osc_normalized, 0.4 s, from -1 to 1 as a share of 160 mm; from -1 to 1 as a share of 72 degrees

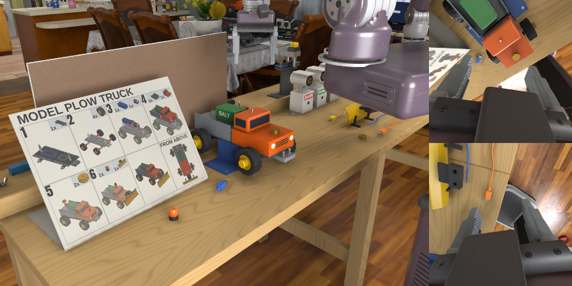R 350 -341 970, 1 0 -100, -73 -69 -1, 66. L 374 229 1109, 1 1 -100, -50 -87 -1, 85. Base. Camera -538 768 1329, 83 -38 -40, -42 -91 -2

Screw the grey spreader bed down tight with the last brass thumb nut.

[0.002, 0.004, 0.001, 0.000, 0.000, 0.000, -0.40, 0.002, 0.004, -0.002, 0.000, 0.000, 0.000, -0.81, 0.009, -0.039, -0.039]
